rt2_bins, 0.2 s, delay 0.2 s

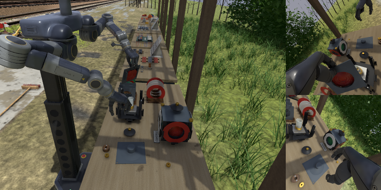R 365 -318 301, 0 -1 -100, 87 50 0, 58, tips 15 10 124, 24 83 125, 6 83 125, -10 40 66, -21 39 59. L 395 140 372, 7 -6 -100, -73 67 -10, 0, tips 15 -42 122, 24 -52 125, 6 -57 127, -10 -43 56, -22 -42 51. Base. Camera 480 -1100 841, 0 87 -48, 100 2 5

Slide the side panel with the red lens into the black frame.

0 128 128 128 128 128 128 103 128 128 128 128 128 128 128 128 128 128 128 128 128 128 128 128 128 125 128 128 98 255 128 128 128 128 128 128 128 128 128 128 128 128 128 128 128 128 128 128
